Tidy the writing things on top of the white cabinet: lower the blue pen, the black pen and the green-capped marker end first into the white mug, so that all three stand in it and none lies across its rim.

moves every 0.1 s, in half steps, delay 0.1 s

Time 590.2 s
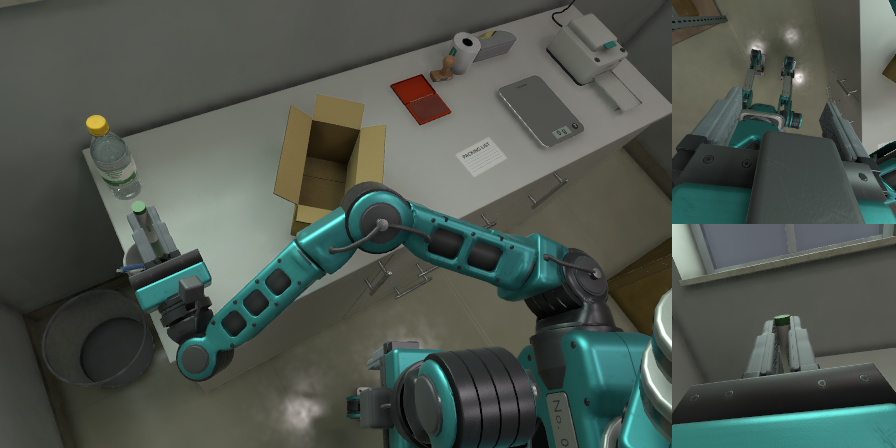C561 R457648325451479585587501550016e536624319 L536626259500600500500500600094e548589188

R511504472506500520500
R508502484505500513500
R504502491
hold
hold
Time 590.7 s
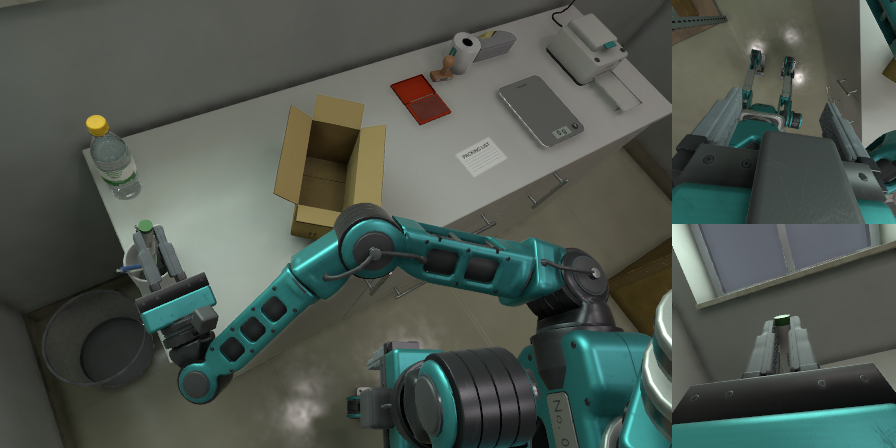C561 R460649319455469584586510550016e534628312 L536626259500600500500500600094e548589188

hold
R499512502
R497526501
R496540500
R494550499
R492558498
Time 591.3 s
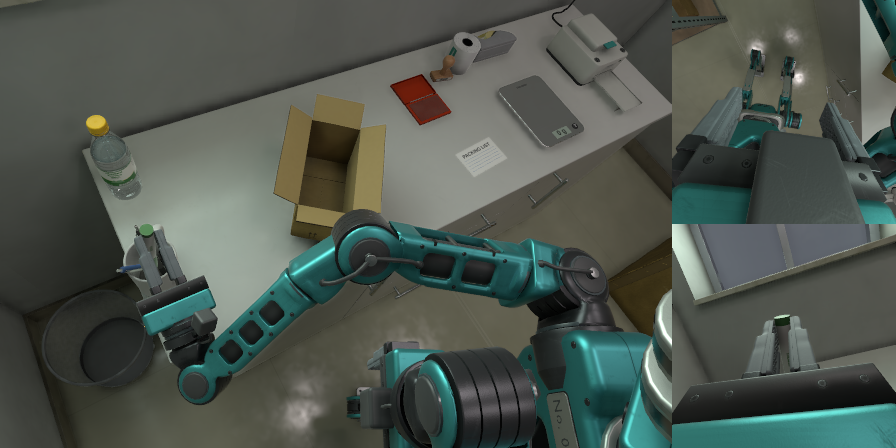C561 R459654320456469584586510549016e534632311 L536626259500600500500500600094e548589188

R491562500
R491562500
R493560501
R494552499
R496542500
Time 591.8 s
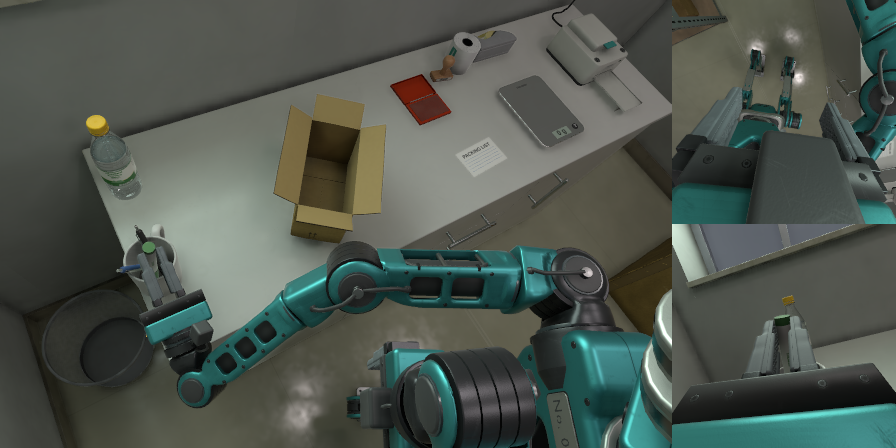C561 R457670320456469584586510550016e534646304 L536626259500600500500500600094e548589188

R496530498
R498520499
hold
hold
hold
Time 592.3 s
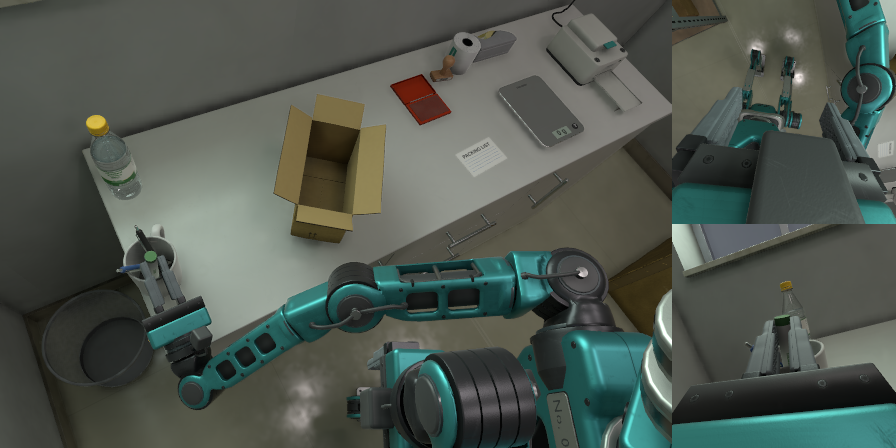C561 R456678320455469584586510550016e535654300 L536626259500600500500500600094e548589188

hold
R500500500499500502515
hold
R500500500500500500500
hold
hold
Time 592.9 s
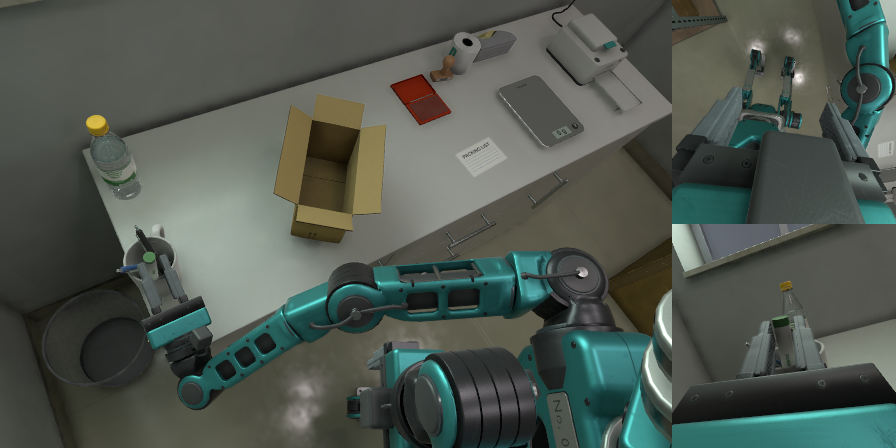C561 R456678320455469584586511550029e535654300 L536626259500600500500500600094e548589188

hold
hold
hold
R507494486
R515484469
R521464457
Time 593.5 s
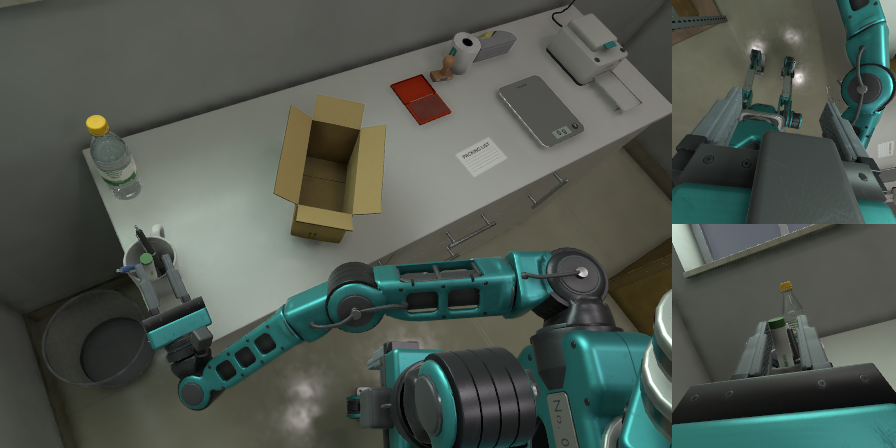C561 R457677319456469584586511550031e535653300 L536627259500600500500500600094e548589188

R524448454500500500540
R524434458500502500540e491434496
R522428464500502500540e494432495
R516436472500500500540e498442495 Le499500502
R508454484500500500540e502452492
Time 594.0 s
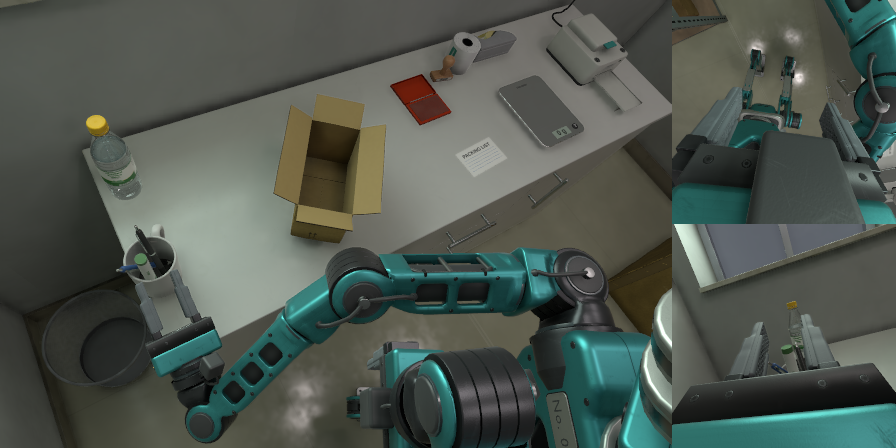C561 R463662307456469584586511549044e533638300 L536627259500600500500500600094e548589188

R503476493502500501540e501474489
R502492496502500501532e499494493
R500500500e498502495
hold
hold
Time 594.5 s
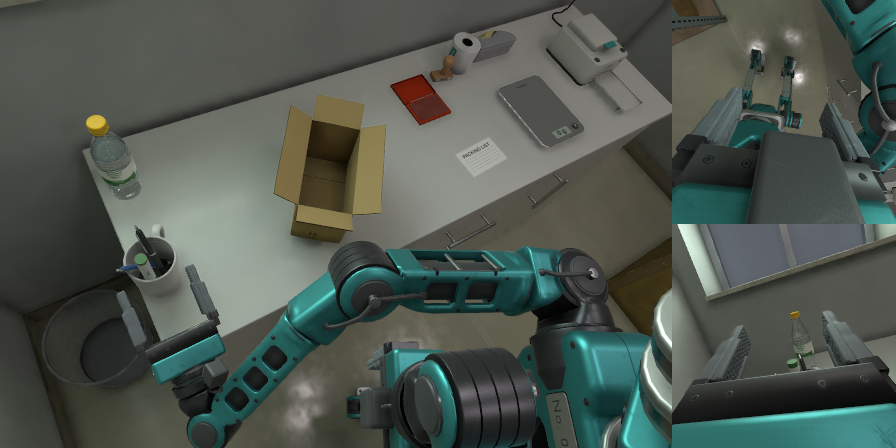C561 R464656305456468584586510550089e533631299 L536627259500600500500500600094e548589188

hold
hold
hold
hold
hold
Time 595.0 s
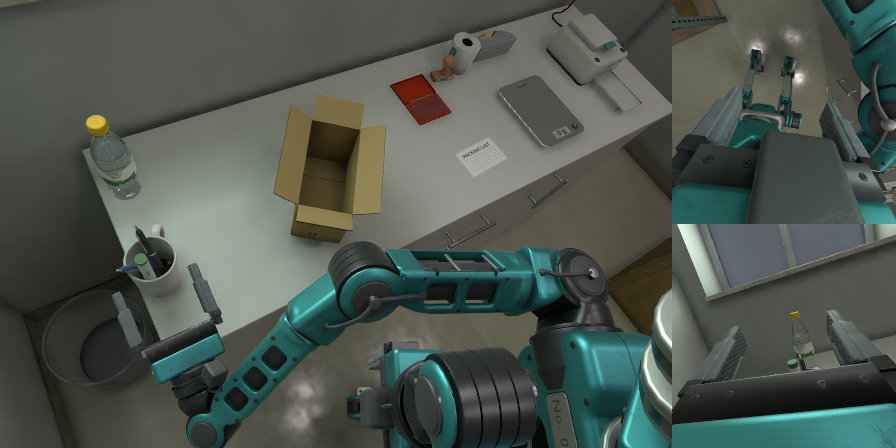C561 R464656305456468584586510550094e533631299 L536626259500600500500500600094e548589188

hold
hold
hold
hold
hold
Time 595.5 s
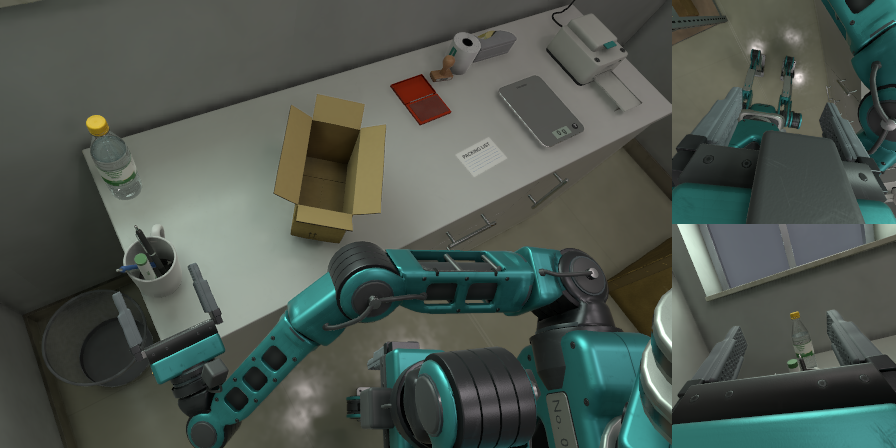C561 R464656305456468584586510550094e533631299 L536626259500600500500500600094e548589188

done
